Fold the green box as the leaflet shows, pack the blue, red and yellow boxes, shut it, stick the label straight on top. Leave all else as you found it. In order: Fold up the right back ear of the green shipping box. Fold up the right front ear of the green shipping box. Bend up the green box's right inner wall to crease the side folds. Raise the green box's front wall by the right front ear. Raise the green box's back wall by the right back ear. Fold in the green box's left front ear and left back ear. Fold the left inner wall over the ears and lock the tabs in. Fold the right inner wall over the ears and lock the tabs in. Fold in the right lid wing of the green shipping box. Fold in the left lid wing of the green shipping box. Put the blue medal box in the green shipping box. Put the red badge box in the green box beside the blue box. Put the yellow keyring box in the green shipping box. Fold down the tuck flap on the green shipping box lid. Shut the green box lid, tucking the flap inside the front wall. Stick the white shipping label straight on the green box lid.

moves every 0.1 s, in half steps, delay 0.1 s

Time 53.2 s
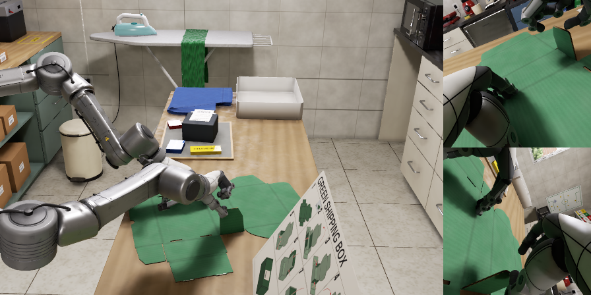C526 R501680524555582516508476597015t517532619i517581623m507547580r490543571e408637435 L470695548508598481404503474104t509510633i525388635m507386635r489387631e372612595

R498532540t499492502
R491532538t499493501
R489534531t499494501
R491534524t499496501
R493532519
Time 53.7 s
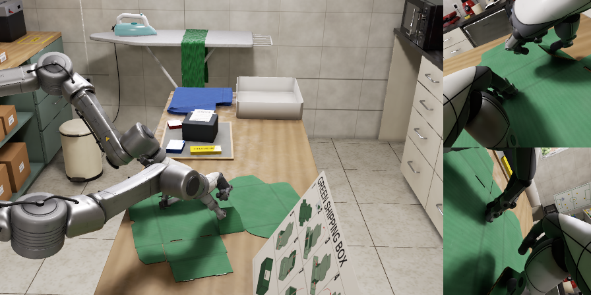C526 R500688533555583513509479597027t515521623i517581623m507547580r490543571e407642444 L470695548508598481404503474104t509511633i525388635m507387635r489387631e372612595

R495528514t500498500
R496518507 Lt501494502
R499504501
R500484492t500501499
R502464483 Lt501494501
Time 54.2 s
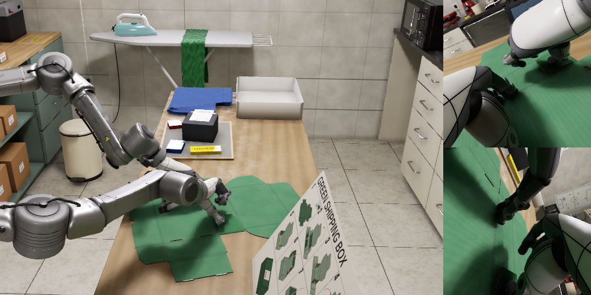C526 R500693535555583513509479597029t514519623i517581623m507547580r490543571e407643446 L470695548509598481404503474104t509510633i525388635m507387635r489387631e372612595

R505448472
R508440463t500501500
R513436452 Lm500501501
R509440445500498503500 Lt501493502
R477466440500494508500e503474436 Lt501492502
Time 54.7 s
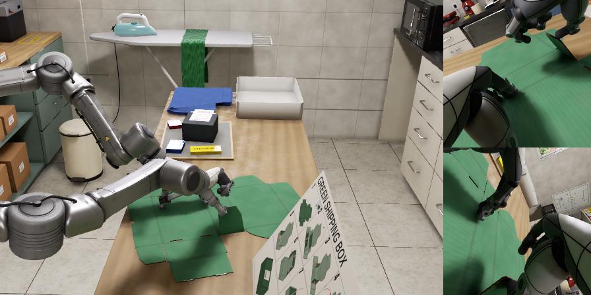C526 R502678526555582513509479597027t515520622i517581623m507547580r490543571e409635435 L470695548508598481404503474104t509511632i525388635m507387635r489387631e372612595

R442494439499490513500e494484411 Lm500502500
R423512435499488516500 Lt501493501
R422514437499488518500 Lt501495501
R422512440499488518500
R421512441499486518500 Lm500503501
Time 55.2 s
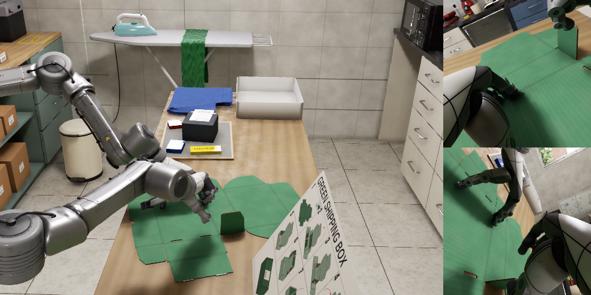C526 R486677510544588517503480598027t515520622i517581623m507547580r490543571e405633410 L470695548508598481403503474104t509511632i525388635m507386635r489386631e372611595

R421514438499486518500
R422514440499486518500
R422518440499488518500e472498437 Lm500503501
R426526444500488517500e470498441
R445550459500490514500e478520465
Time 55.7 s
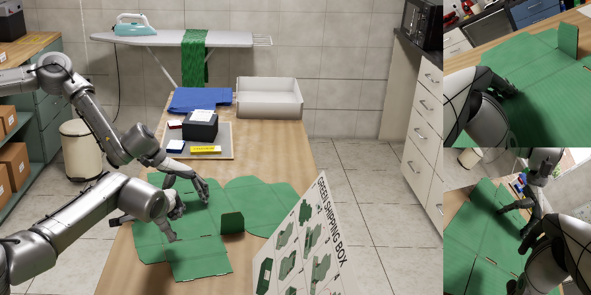C526 R464681494529593521494480598027t515520622i517581623m507547580r490543571e396632391 L470695548508598481403503474104t509511632i525388635m506386635r489387631e372612595

R467570477499494510500e487536488 Lm500504501
R486554492e496530502
R496520499e499510501
hold
Lm500504502
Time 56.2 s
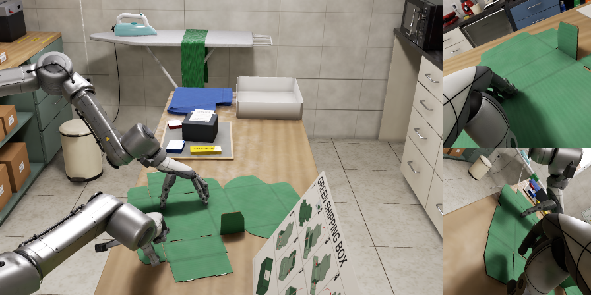C526 R458692489523595522492479597027t515520622i517581623m507547580r490543571e394637388 L471695548508598481403503474104t509511632i525388635m506387635r489387631e372612595

R499500501
R499510501
R500524503 Lm501504501
R500528506
R497522509
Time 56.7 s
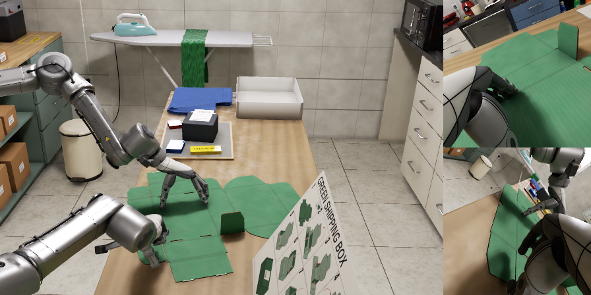C526 R458695489523595522492479598027t515520622i517581623m507547580r490543571e394639389 L471695548508598481403503474104t509511632i525388635m506387635r489387631e372612595

R496510513
R496504516500500500500 Lm500504501
R495504517 Lm500505501
R495502517
R495504514t500502501
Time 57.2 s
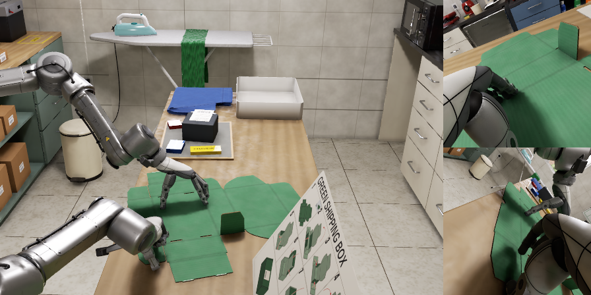C526 R457696492523595522492480598029t514518622i517581623m507547580r490543571e395640391 L471695548508598481403503474104t509511632i525388635m507387635r489387631e372612595

R496504510t501504501
R496498507504500501500t501506501
R497490506509500503500t501507500
R497484506513500501500t502509500
R497476506516500501500t502510499
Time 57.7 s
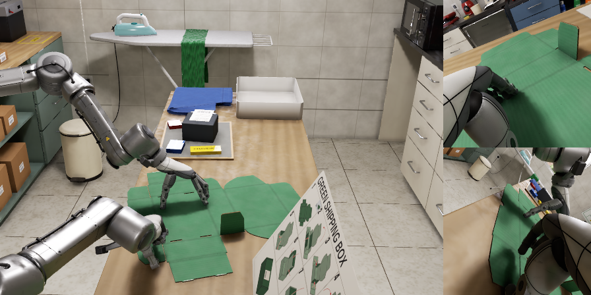C526 R457695493522594525492477597032t514515623i517581623m507547580r490543571e394641390 L471695548508598482403503474104t509511632i525388635m506387635r489387631e372612595

R497472509516498501500t502511499
R497468511514498502500t502512498
R496466518510500501500t503514498
R492466526e507486507
R490468534t503515497e512484514
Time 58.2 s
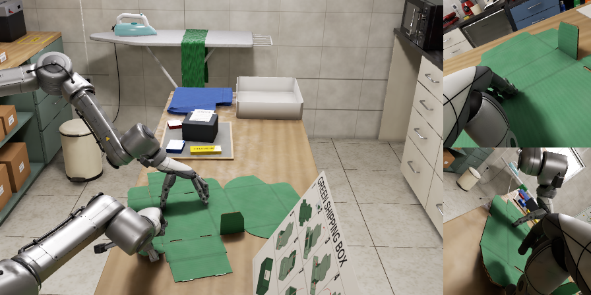C526 R456687494522591534492467594032t514516623i517581623m507547580r490543571e393640388 L471695548508598482403503474104t509511632i525388635m506387635r489387631e372612595

R487472543t503515497e513486518
R484478551500500500500t503515498
R482486557496500502500t502513500
R482498557489500500500 Lm500506501
R484506554483500498500t500500502
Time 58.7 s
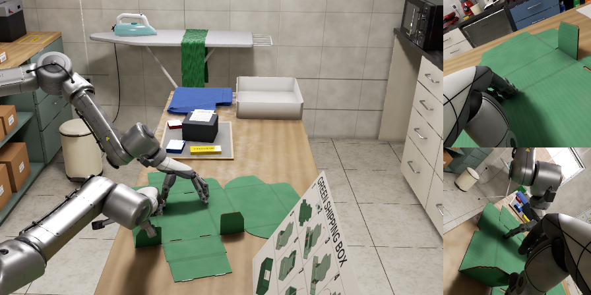C526 R454679505522592531492470595015t517533619i517581623m507547580r490543571e398634395 L471695548508598481403503474104t509511632i525388635m507387635r489387631e372612595

R487516551484500499500t499494503 Lm500506502
R491526547490500499500t498491504
R494534541t498488504
R493534540500500500500t498490503
R491532533t499492501
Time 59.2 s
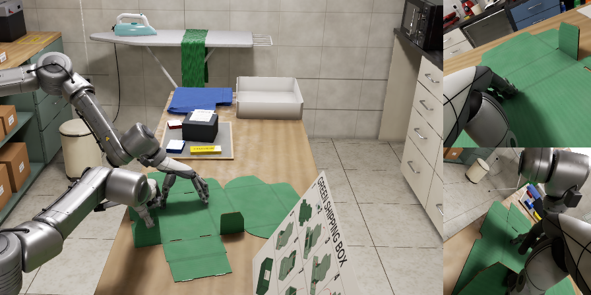C526 R451685516523595522492479597023t515525623i517581623m507547580r490543571e403636405 L471695548508598482403503474104t509511632i525388635m507387636r489387631e372612595

R491534527t499494500e505518524
R493534521
R495530517 Lm499506501
R496522510
Rt500501500
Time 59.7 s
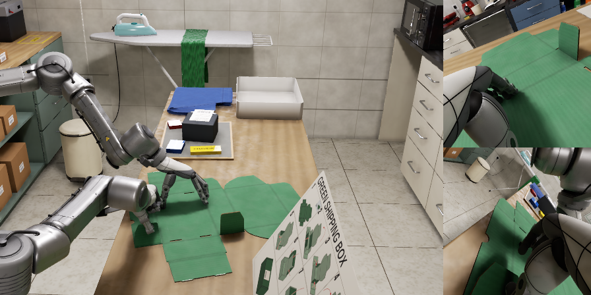C526 R450693522522595522492479597030t514517623i517581623m507547580r490543571e403640409 L471695548508598482403503474104t509512632i525388635m507387636r489387631e372612595

R501488496t500502500
R503470489
R507452479t501502499 Lm500506501
R509444467
R512438456
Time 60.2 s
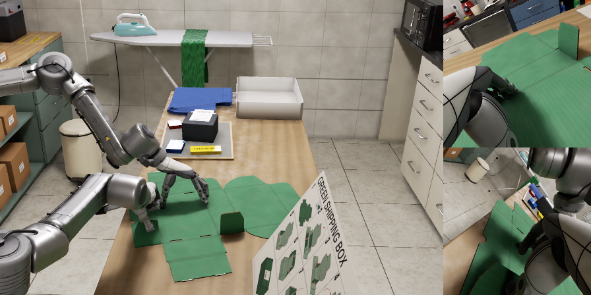C526 R451686519523595522492479597028t515519622i517581623m507547580r490543571e403635405 L471695548508598481403503474104t509512632i525388635m506387635r489387631e372612595

R514434447t500501500
R510452460
R504480482
hold
R500500503
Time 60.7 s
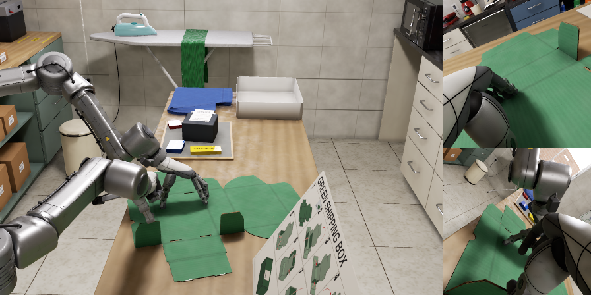C526 R453675510523595523492479597027t515521622i517581623m507547580r490543571e401630399 L471695548508598481403503474104t509512632i525388635m507387635r489387631e372612595

hold
Lm499506501
hold
R510500490500500497500
R525500474500500494500
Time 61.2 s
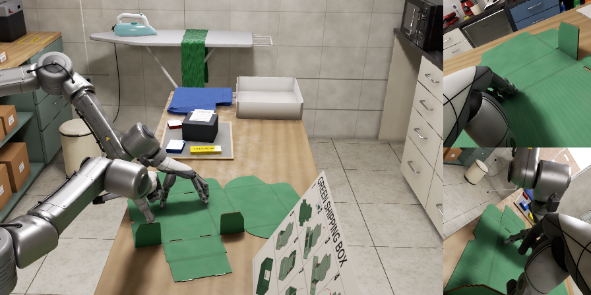C526 R453675510523595523491479597027t515521622i517581623m507547580r490543571e401630399 L471695548508598481403503474104t509512632i525388635m506387635r489387631e372612595

R536502462500498494500e496500490
R537502461500498494500e496498490
R537500464501500493500e496498490
R537500464501500493500e497508494
R537498464500500494500e496506493
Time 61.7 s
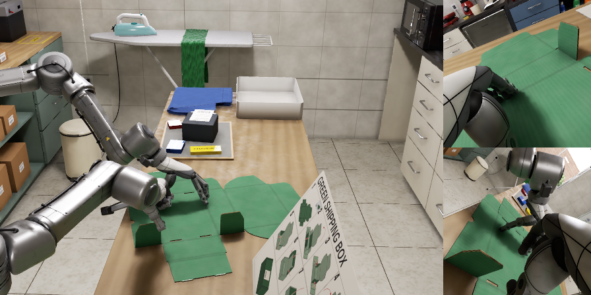C526 R463675500528593523490479597027t515521622i517581623m507547580r490543571e399629395 L471695548508598481403503475104t509512632i525388635m506387635r489387631e372612595

R536500462500498494500
R536500462501498493500 Lm500506501
R536500462501500493500
R536500462500500494500
R537500464500500494500
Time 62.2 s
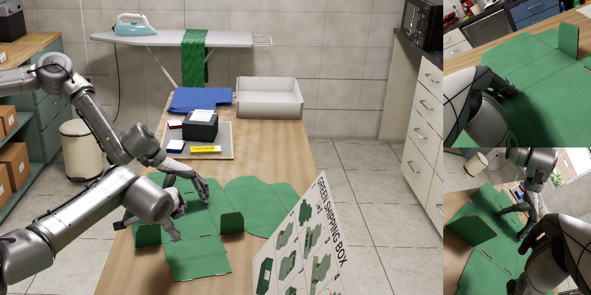C526 R472675490533591525487478597027t515521622i517581623m507547580r490543571e398631394 L471695548508598481403503474104t509512632i525388635m506387635r489387631e372612595

R536504462500500494500
R536508462500500492500
R532516467
R526526470500500494500
R519538477e500518508 Lm500507502
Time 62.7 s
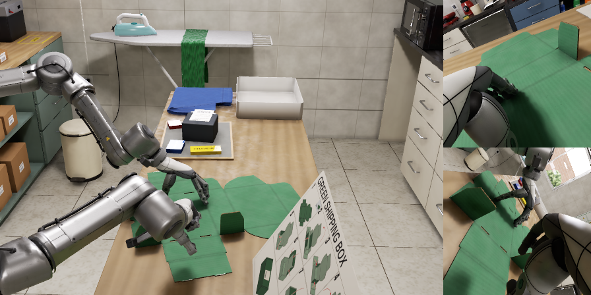C526 R482678480538589525486479597027t515521622i517581623m507547580r490543571e398635393 L471695548508598481403503474104t509512632i525388635m506387635r489387631e372612595

R511548483
R507550487
R503552489
R503536494
R500516500
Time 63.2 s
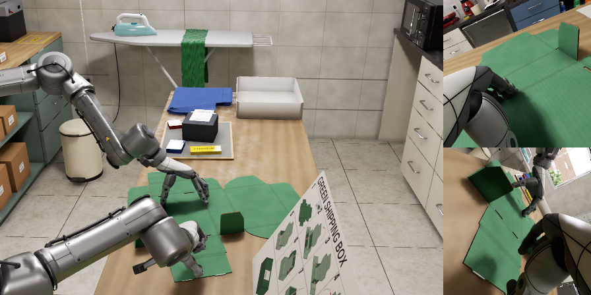C526 R484690475539589525485479597027t515521622i517581623m507547580r490543571e397641395 L471695548508598482403503474104t509512632i525388635m507387635r489387631e372612595

hold
R499498501
hold
hold
R500512503
R499524504
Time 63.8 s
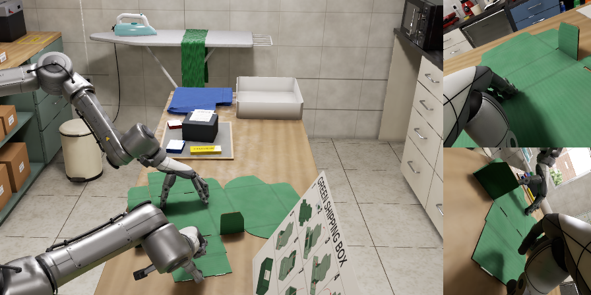C526 R485692475539589525486479597027t515521622i517581623m507547580r490543571e397642395 L471695548508598482403503474104t509512632i525388635m507387635r489387631e372612595

R497528506
R497520509 Lm500506501
R496512513
R495504517
R492502520
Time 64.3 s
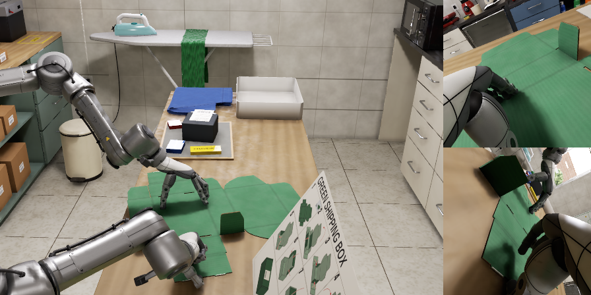C526 R484696477539589525486479597027t515521622i517581623m507547580r490543571e397644396 L471695548508598482403503474104t509512632i525388635m507387635r489387631e372612595

R493502519e507494510
R495502514e507496510
Rt501505500
R494496506507498501500t501507500
R490488504513498501500t502508500
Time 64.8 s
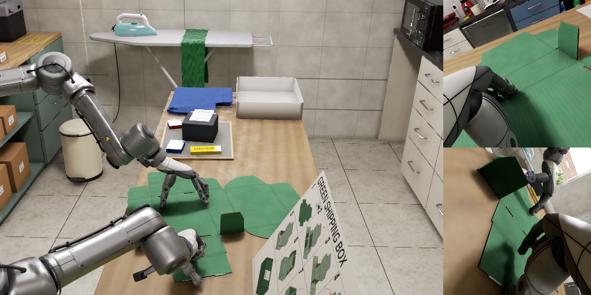C526 R483696479539588526485478596033t514515623i517581623m507547580r490543571e397644396 L471695548508598482403503474104t509512632i525388635m506387635r489387631e372612595

R492482503516500504500t502510500
R493476504516500504500t502511499
R495472509514500502500t502512499
R493472513510500501500t503514498
R492474517506500503500t503515497 Lm499506501
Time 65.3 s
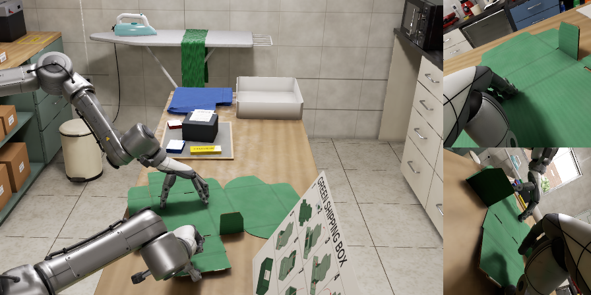C526 R483690479538585536486467593033t514515624i517581623m507547580r490543571e395645394 L471695548508598482403503475104t509512632i525388635m507388635r489387631e372612596

R491476524t503516497
R491478530t503517497
R490480534t503518497
R488484538t504519497
R485492541t504520497
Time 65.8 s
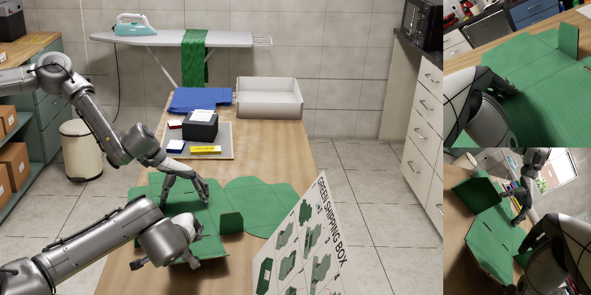C526 R482683484538585536486467593028t515519621i517581623m507547580r490543571e397642394 L471695548508598482403503475104t509512632i525388635m506387635r489387631e372612596

R488500530t503516498 Lm500506501
R496500513503500500500
Rt500502500
Rt500499501 Lm500505502
Rt499496501
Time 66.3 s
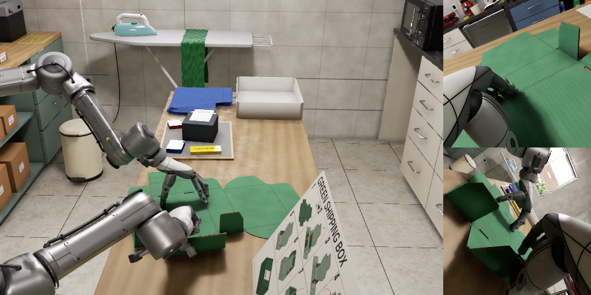C526 R480683487537585537485466593016t517532620i517581623m507547580r490543571e397642395 L471695548508598482403503475104t509512632i525388635m506388635r489387631e372612596

Rt499495501
Rt499494501
Rt499495501
Rt499496501
Rt500497501
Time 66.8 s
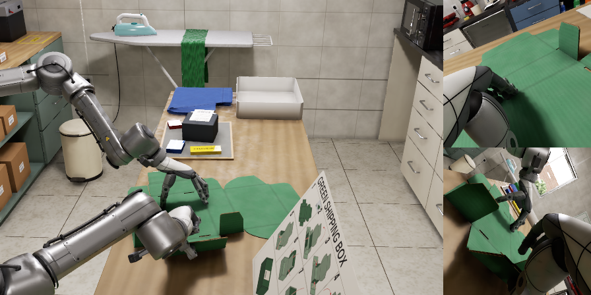C526 R480683487537585537486466593025t515522622i517581623m507547580r490543571e397642395 L471695548508598482403503474104t509512632i525388635m507388636r489387631e372612596

Rt500498500
hold
Rt500499500
hold
R501500501i500497500 Lm500505501
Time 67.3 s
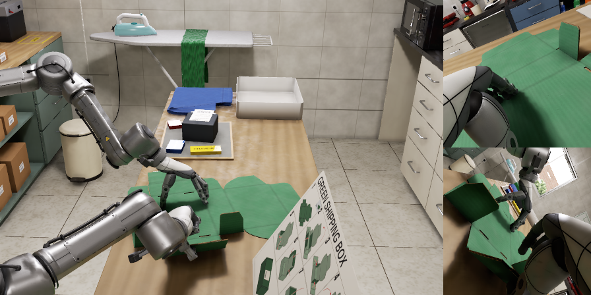C526 R480683487537585537486466593029t515519622i517581623m507547580r490543571e397643395 L471695548508598482403504474104t509512632i525388635m507388636r489387631e372612596

R503502500i500495500
R503506500
R503508500i501495500e506496508
R503506500i501495500e506496508
R504504498i501495500e502504507 Lm499504501
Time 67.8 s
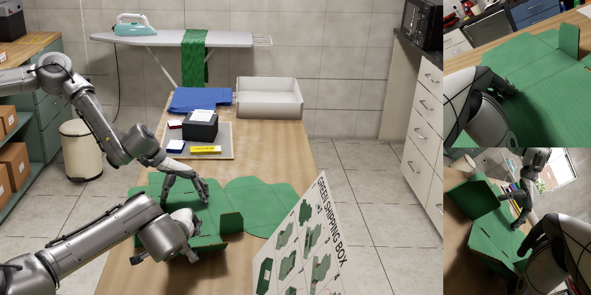C526 R481684487537585537486466593026t514519622i518574623m507547580r490543571e397642396 L471695548508598482403503474104t509512632i525388635m507388635r489387631e372612596

R503506500500502500500i500495500
R503506500i500495500
R503506500i500495500
R504506498i501495500 Lm500504501
R504506498i501495500
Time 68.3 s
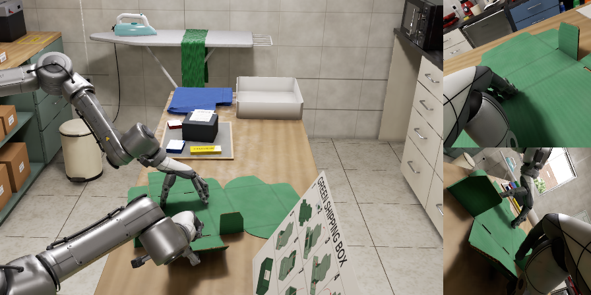C526 R482686486538585537486465593022t514519622i518567624m507547580r490543571e397643396 L471695548508598482403503475104t509512632i525388635m506387635r489387631e372612596

R503506497i501495500
R501506499i500495500
Ri500495500
Ri500495500
Ri501495500
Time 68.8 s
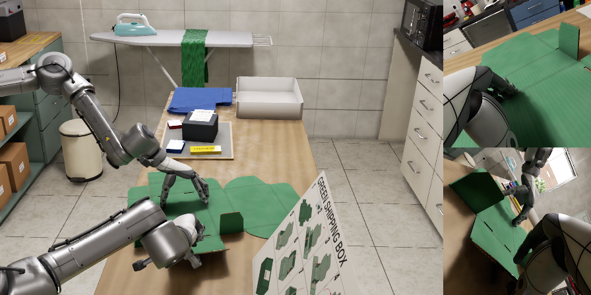C526 R483687486538585537486465593018t514519622i519560624m507547580r490543571e397644397 L471695548508598482403503474104t509512632i525388635m506387635r489387631e372612596

Rt500503499i500499499
Rt501510499i501493496m500500499r500500498
R500496503t502519496i503486491m500500497r500500497
R500490503497500500500t502526493i504480486m500500496r500500497
R497482506493500499500t501520494i503486490r500500497
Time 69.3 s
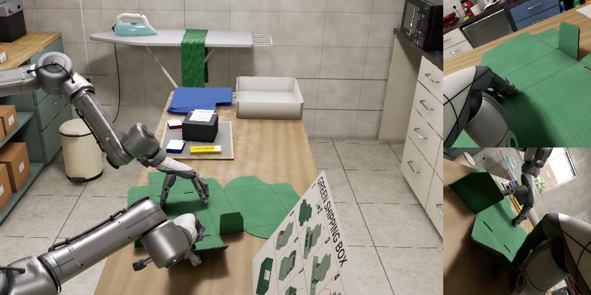C526 R483687486538585537486466593000t517531620i521548618m507547577r490543569e397644397 L471695548508598482403503474104t509512632i525388635m506387635r489387631e372612596

R496474510490500499500t502522493i504483490m500500497r500500497
R495466514486500498500t502521494m500500497r500500497
R495462520482500496500t502521493i504482488m500500497r500500497
R494458530476502496500t502522491m500500497r500501497
R491458538472502495500t502522491i504482485m500500497r500501497
